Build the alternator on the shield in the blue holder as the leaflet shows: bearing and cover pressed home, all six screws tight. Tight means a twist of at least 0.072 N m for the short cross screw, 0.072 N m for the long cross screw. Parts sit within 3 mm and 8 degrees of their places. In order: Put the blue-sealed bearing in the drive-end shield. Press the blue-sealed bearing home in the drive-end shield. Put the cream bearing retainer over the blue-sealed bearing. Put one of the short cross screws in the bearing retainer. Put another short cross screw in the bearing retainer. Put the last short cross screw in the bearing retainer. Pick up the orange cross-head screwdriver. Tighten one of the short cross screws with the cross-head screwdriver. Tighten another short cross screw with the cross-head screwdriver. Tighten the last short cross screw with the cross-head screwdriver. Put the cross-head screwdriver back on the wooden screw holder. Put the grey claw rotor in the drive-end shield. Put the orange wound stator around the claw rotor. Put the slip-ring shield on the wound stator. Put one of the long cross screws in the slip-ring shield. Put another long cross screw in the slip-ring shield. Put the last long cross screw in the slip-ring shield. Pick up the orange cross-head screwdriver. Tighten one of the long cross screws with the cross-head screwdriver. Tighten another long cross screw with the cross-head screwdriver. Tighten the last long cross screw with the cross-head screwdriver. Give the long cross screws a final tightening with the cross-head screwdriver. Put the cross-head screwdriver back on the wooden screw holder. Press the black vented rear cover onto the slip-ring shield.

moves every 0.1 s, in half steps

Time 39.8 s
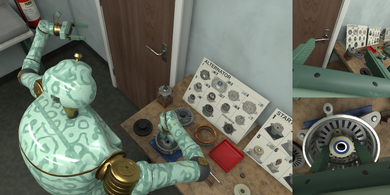C552 R519804407500600500564500423054e542731341 L412717530599514502504488401110e346732461

R500500500500500500500
hold
hold
hold
R500480498
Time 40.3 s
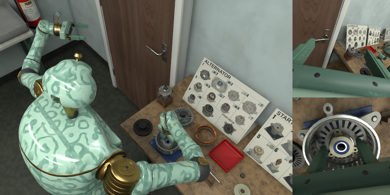C552 R519804407500600500564500423063e542732341 L412717530599514502504488401110e346732461

R502456498500500500497
R504432496500500500507
R504416492500500500489
R513416485
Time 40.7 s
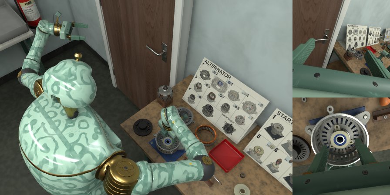C552 R520791407500600500564500424049e545724340 L412717530599514502504488401110e346732461

R524428475498500500491
R534454466
R539480460498500502489
R543512455
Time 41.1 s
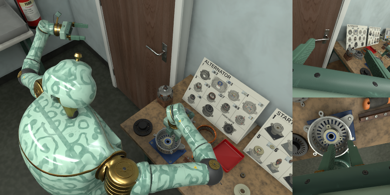C552 R527780400500600500565500424029e549717332 L412717530599514502504488401110e346732461

R547536451500500500490
R549556449
R549568451
R541572456500498500500
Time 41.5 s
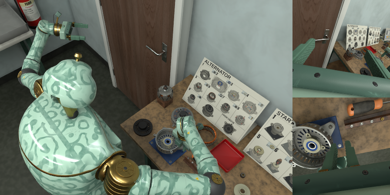C552 R537791390500600500565500424019e549720320 L412717530599514502504488401110e346732461

R532566464
R522548475
R511532487
R504516496
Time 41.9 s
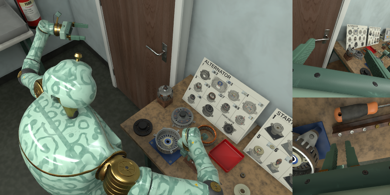C552 R542803384500600500565500424019e548725316 L412717530599514502504488401110e346731461

hold
R500498500
hold
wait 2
R504512504
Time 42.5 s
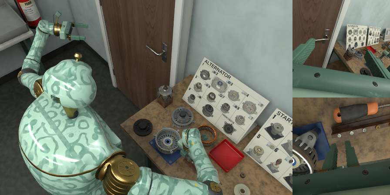C552 R542803384500600500565500424019e547725316 L412717530599514502504488401110e346732461

R509526509
R507528508
R504522506
R502518502
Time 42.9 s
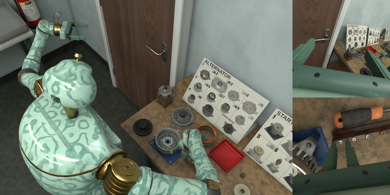C552 R544808386500600500565500424019e546728319 L412717531599514502504488401110e346732461

R500518500500502500500
hold
R500502500
hold
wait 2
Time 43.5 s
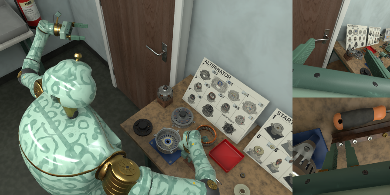C552 R544811386500600500564500423019e546729319 L412717530599514502504488401110e346732461

R500500500500500500482
hold
hold
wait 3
R500494500
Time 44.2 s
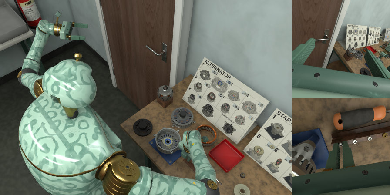C552 R544811386500600500564500423008e546729319 L412717530599514502504488401110e346732461

R500488500
R500482500
R500476500
R498464500500504500500
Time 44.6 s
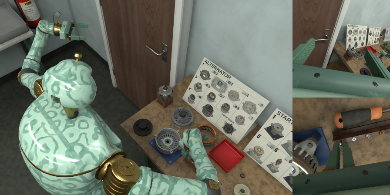C552 R544806386500600500564500423008e547727318 L412717530599514502504488401110e346732461

R496452502500510500500
R483438511500522500500
R471428522500534500500
R456434531500544500500
